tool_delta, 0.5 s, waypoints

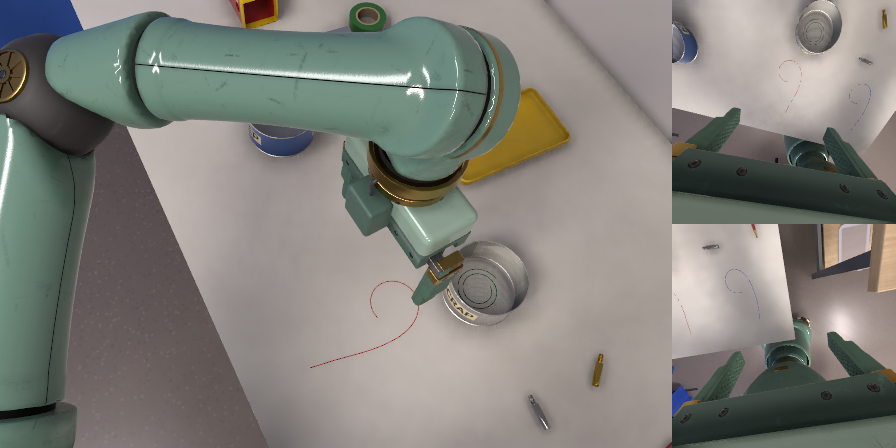R 192 463 -140, 0 100 0, 51 0 -86, 110. L 76 477 217, 0 100 0, 51 0 -86, 110. Base. Camera 732, 5 90 43, 100 -6 0

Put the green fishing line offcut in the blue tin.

R499500500500500500500 L499500499500500500500 B506499489
